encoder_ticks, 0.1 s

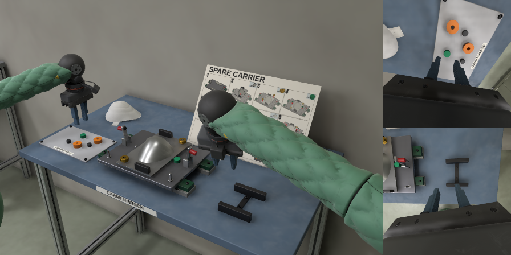R joints 105 40 -86 115 -94 86 62, 732 -63 175, 38 10 -92, 25 -97 0, 37. L joints 94 67 -82 87 -89 102 -67, 795 597 84, 0 0 -100, -100 -5 0, 32. Torso joints 477. Base. Camera 12 -466 726, 72 51 -48, 57 -82 -1
3246,2499,1073,3355,975,3029,2752,37,3118,2811,1116,3037,1033,3203,1287,32,477,0,0,2048

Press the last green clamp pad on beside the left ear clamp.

3246,2499,1073,3355,974,3029,2752,37,3092,2819,1112,3045,1023,3174,1285,32,477,0,0,2048
